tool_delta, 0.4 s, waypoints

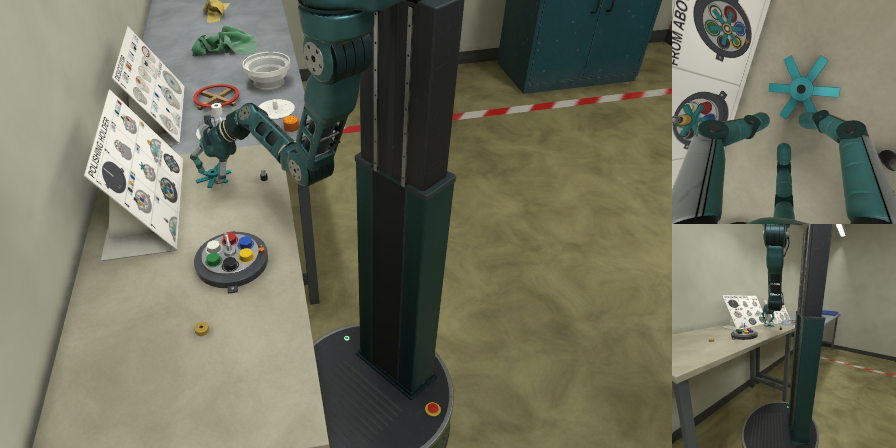R -396 960 1361, -35 93 14, 94 35 1, 41, tips 0 -29 152, 25 14 152, -25 14 152. Base. Camera 1018, -3 65 76, 100 4 0

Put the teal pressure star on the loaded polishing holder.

R553478518502486508499t500500500i500499500 B500500500
